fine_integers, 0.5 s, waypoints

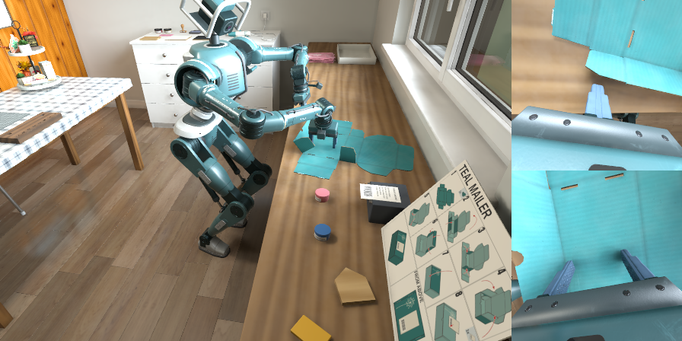R 524 -38 18, -1 37 -93, 100 2 0, 85. L 396 149 50, 20 0 -98, -2 -100 -1, 0. Base. Camera 722 -1252 694, -33 76 -56, 93 37 -4
52377,-3840,1796,-19880,-20349,-3827,8532,39596,14890,5012,-31214,394,-3080,0,0,0,0

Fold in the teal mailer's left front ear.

52959,-4249,1034,-20446,-19862,-3936,8532,42883,15136,2365,-31212,410,-3077,0,-21,-83,5
